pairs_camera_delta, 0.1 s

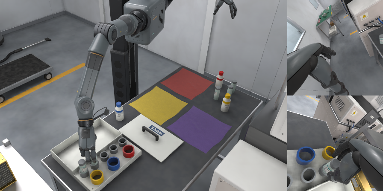R -219 255 1162, 2 77 63, 6 63 -77, 43, tips 16 17 123, 26 77 125, 6 77 125, -13 40 64. L 515 -521 1728, -1 78 63, -91 -26 32, 96, tips 17 13 122, 29 -106 123, 6 -107 125, -18 -107 121. Base. Camera 1039, 0 -78 -63

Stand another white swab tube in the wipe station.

R: grip=+1 thumb thumb_x=+0 thumb_y=+0 thumb_z=+0 index index_x=+0 index_y=+0 index_z=+0 middle middle_x=+0 middle_y=+0 middle_z=+0 ring ring_x=+0 ring_y=+0 ring_z=+2 | L: position x=+0 y=+0 z=+0
